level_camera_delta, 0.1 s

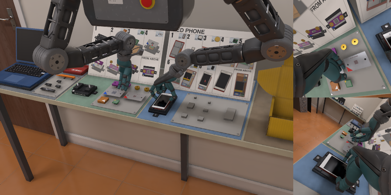R 22 718 1108, 1 100 -9, -92 4 39, 38, tips 15 11 115, 15 83 115, 7 45 63, -10 43 56. L -157 689 1183, -25 77 -59, -6 -62 -79, 15, tips 15 -32 124, 21 -62 126, 4 -62 125, -12 -63 122. Camera 743, -4 54 84, 100 7 0

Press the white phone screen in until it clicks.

R502488499509502501501t500500500i500500500m500499507r500498506 L500500500t500501500i500500499m500500500r500500500
